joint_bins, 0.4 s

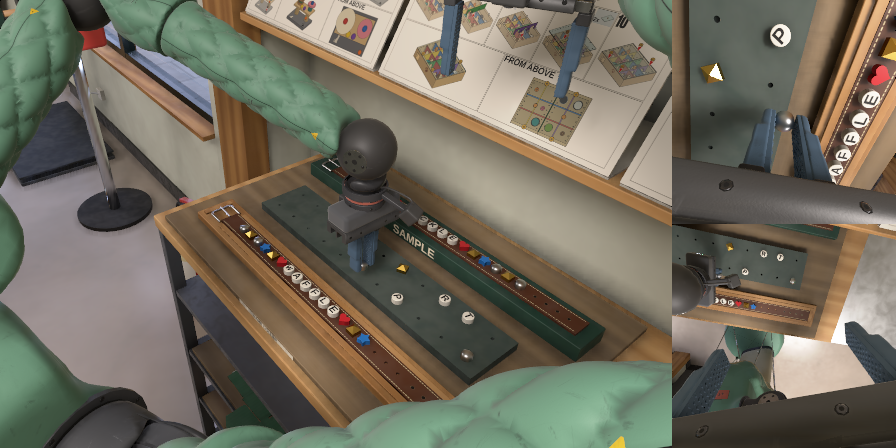R joints 4 134 29 106 142 -101 32, 509 -389 460, 0 0 -100, 0 -100 0, 110. L joints 125 6 -109 107 -60 68 -25, 574 -207 80, 0 -1 -100, -92 40 -1, 18. Torso joints 489. Camera -80 -501 683, 71 37 -59, 47 -88 1

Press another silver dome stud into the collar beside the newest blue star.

128 128 128 128 128 128 128 255 136 109 137 136 134 120 152 0 128
